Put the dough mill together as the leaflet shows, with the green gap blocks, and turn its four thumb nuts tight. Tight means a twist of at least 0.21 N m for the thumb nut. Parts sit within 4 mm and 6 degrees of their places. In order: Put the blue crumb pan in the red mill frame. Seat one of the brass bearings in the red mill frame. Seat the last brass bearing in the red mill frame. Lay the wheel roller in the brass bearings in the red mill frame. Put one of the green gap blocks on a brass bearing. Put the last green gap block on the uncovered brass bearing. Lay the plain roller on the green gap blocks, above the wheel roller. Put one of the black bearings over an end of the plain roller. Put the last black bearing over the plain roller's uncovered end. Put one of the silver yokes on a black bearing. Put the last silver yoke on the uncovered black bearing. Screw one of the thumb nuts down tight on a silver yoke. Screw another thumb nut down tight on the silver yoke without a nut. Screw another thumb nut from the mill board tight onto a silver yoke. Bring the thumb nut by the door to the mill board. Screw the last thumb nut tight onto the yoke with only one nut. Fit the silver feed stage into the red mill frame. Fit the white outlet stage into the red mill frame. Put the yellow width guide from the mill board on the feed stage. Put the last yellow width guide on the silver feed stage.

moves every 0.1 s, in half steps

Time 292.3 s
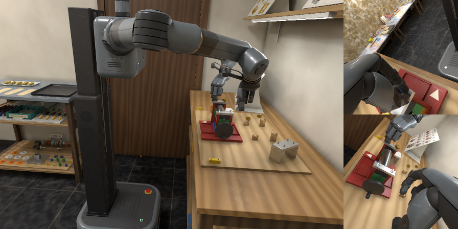C521 R573574461500600500531500595028t518516608i527577609m506544575r487540566e490503404 L563589543500600500555500584000t517463624i524446626m506447626r487460567e514529621

L500500500500522500500t500494498i500505498m500504498
L500500500500540500500t502483493i499511496m500510495r500500498
L500500498500550500500t504472486i499516493m500515492r500500497
L498500498500548500500t504470485i499516493m500515491e527494463
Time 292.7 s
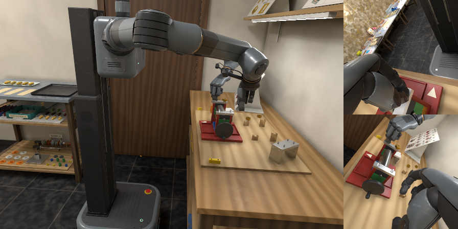C521 R573574461500600500531500595028t518516608i527577609m506544575r487540566e490503404 L563590544500600500573500568000t517459623i524452624m506451623r487460565e518530616

L497498497500530500500i499514493m500513492r500500497
Lm500505497r500500497
L493498494500502500500
Lm500505497r500500497
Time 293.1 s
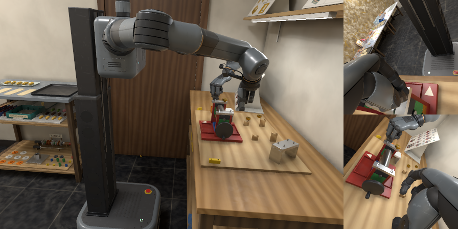C521 R573574461500600500531500595028t518516608i527577609m506544575r487540566e490503404 L564590544500600500582500557000t517458622i524451624m506458619r487460561e520529613

L495498495500502500500t505472486i499515493
L495498495500516500500r500499497
L495500493500530500500m500505497
L494500492500536500500i499517493r500499498
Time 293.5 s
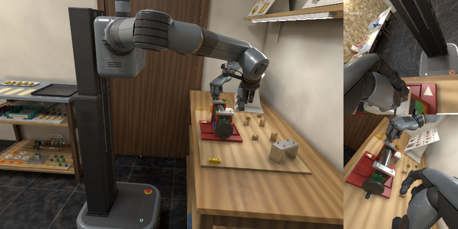C521 R573574461500600500531500595028t518516608i527577609m506544575r487540566e490503404 L564590544500600500588500548000t517457622i524452624m506459619r487459558e522529611

L494500492500536502500m500505497r500499498
L493498494500524502500t504472486m500505497
Li499516492m500506497r500499499
Lt504471485
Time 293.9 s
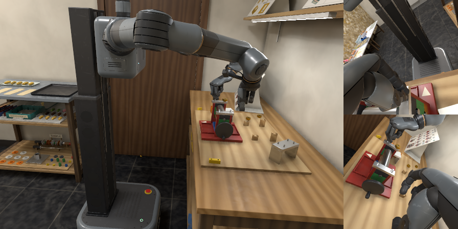C521 R573574461500600500531500595028t518516608i527577609m506544575r487540566e490503404 L564589544500600500595500532000t517458623i524451624m506459619r486458556e524529607

hold
L493500494t504471486m500505497
Lt503481491i499508496m500497500r500501502
L493498494t501502499i501491501m500485503r500501505
Lt500517501i502483500m500472506r500502509
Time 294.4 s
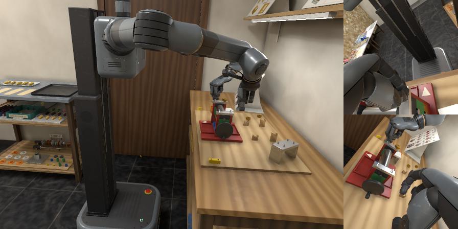C521 R573574461500600500531500595028t518516608i527577609m506544575r487540566e490503404 L564589544500600500595500532000t518458622i524449625m506458619r487458558e524529607

L491498494500494500500t499519501m500477505r500501508
L494502499500462500500t498518501i501484500m500479505
L500502502500430500500t499507500i501493500m500491501r500500502e469500555
L501502504500414500500t500501500m500495500
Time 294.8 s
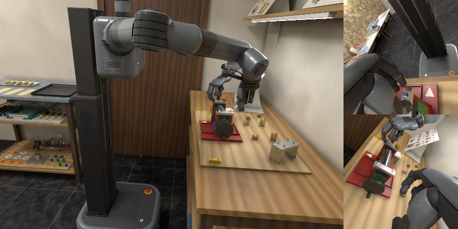C521 R573574461500600500531500595028t518516608i527577609m506544575r487540566e490503404 L563590543500600500583500555030t516477623i526430625m506432624r487459566e521529612

L502498502500416500500m500499500
L500498500498446502500
L498498500498478500500
hold
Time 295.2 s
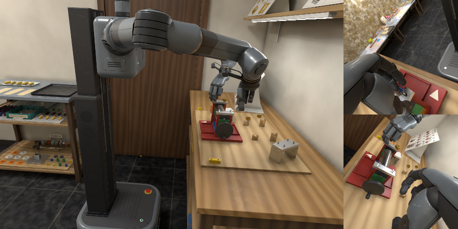C521 R573574461500600500531500595028t518516608i527577609m506544575r487540566e490503404 L563589543500600500555500584029t517476623i526430625m506431624r487459566e514529621

L502500500500500500500
hold
hold
Lt500498500i500503500m500502500
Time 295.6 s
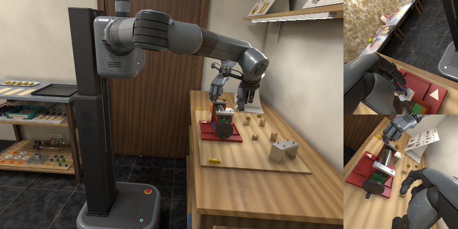C521 R573574461500600500531500595028t518516608i527577609m506544575r487540566e490503404 L563589544500600500555500584029t517476623i526430625m506431624r487459566e514529621

Lt500495500i500505500m500505500
hold
Lt500496500i500505500m500505500
Lt500497500i500505500m500505500
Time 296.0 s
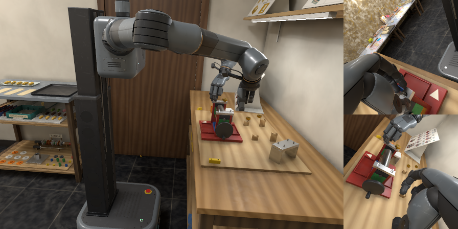C521 R573574461500600500531500595028t518516608i527577609m506544575r487540566e490503404 L563589543500600500555500584019t517471623i525435625m506436624r487459566e514529621

Lt500497500i500505500m500505500
Lt500496500i500505500m500505500
Lt500496500i500505500m500505500
Lt500496500i499505500m500505500
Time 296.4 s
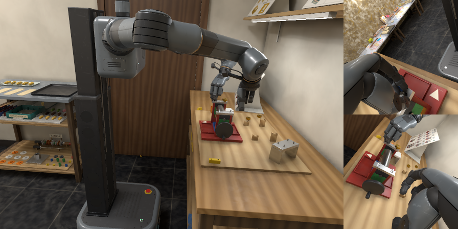C521 R573574461500600500531500595028t518516608i527577609m506544575r487540566e490503404 L563589543500600500555500584009t517467623i525441625m506442625r487459566e514529621

Lt500496500i499506500m500505500
Lt500496500i499506500m500505500
Lt500496500m500504500
L500500500500504500500t500496500i500501499m500500499
